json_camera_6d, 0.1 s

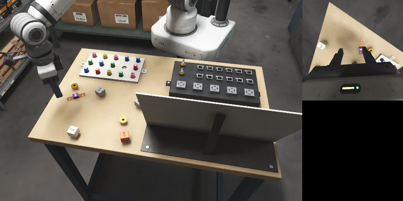R -319 -44 790, 2 65 76, -42 -69 59, 58. Base. Camera 679, -2 -65 -76
{"arm": {"position": [-0.319, -0.044, 0.790], "rotation": [-0.906, 0.334, -0.261, -0.423, -0.686, 0.591], "gripper": 0.058}, "base": [0.000, 0.000, 0.000]}

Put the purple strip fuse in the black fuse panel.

{"arm": {"position": [-0.317, -0.044, 0.795], "rotation": [-0.906, 0.333, -0.260, -0.422, -0.687, 0.592], "gripper": 0.058}, "base": [0.000, 0.000, 0.000]}
